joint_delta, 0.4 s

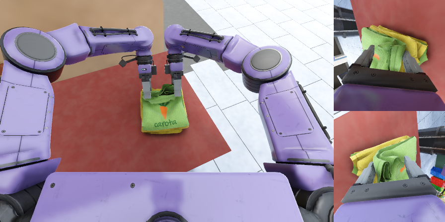R joints 100 3 60 54 4 -128 -6, 486 -41 117, -60 -5 -80, -80 -7 60, 80. L joints 110 10 45 68 9 -112 -14, 475 86 117, -59 -5 -80, 80 7 -60, 80. Torso joints 720. Base. Head 0 62. Camera 115 1 617, 47 0 -88, 0 -100 0

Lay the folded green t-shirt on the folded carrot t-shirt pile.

R580602522736260753463500 L601558501689303729478500 B500500500 E499500
